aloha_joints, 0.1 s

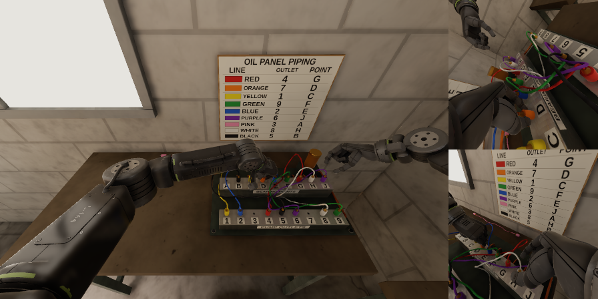R joints 91 83 -97 95 129 -51 -6, 493 -351 179, -17 56 -81, 97 25 -3, 17, tips 13 18 104, 13 60 105, 5 37 62, -8 34 55, -18 33 50. L joints 72 6 -84 84 57 -56 -4, 516 -148 83, 27 8 -96, -20 98 3, 3, tips 9 -30 104, 13 -52 105, 6 -37 55, -9 -35 49, -18 -34 44. Torso joints 743. Base. Head 0 42. Camera 138 -4 570, 74 0 -67, 0 -100 0
[1.252, 0.111, -1.466, 1.469, 1.001, -0.972, -0.062, 0.03, 0.009, -0.030, 0.104, 0.013, -0.052, 0.105, 0.006, -0.037, 0.055, -0.009, -0.035, 0.049, -0.018, -0.034, 0.044, 1.587, 1.444, -1.691, 1.650, 2.245, -0.892, -0.102, 0.21, 0.013, 0.018, 0.104, 0.013, 0.060, 0.105, 0.005, 0.037, 0.062, -0.008, 0.034, 0.055, -0.018, 0.033, 0.050, 0.743, 0.000, 0.000, 0.000, 0.001, 0.733]

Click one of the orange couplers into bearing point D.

[1.256, 0.114, -1.463, 1.473, 1.003, -0.977, -0.062, 0.20, 0.013, -0.018, 0.105, 0.012, -0.060, 0.105, 0.005, -0.037, 0.062, -0.009, -0.034, 0.054, -0.017, -0.033, 0.049, 1.586, 1.442, -1.692, 1.648, 2.247, -0.891, -0.104, 0.21, 0.013, 0.019, 0.104, 0.013, 0.060, 0.106, 0.005, 0.037, 0.062, -0.008, 0.034, 0.055, -0.018, 0.033, 0.050, 0.744, 0.000, 0.000, 0.000, 0.001, 0.733]
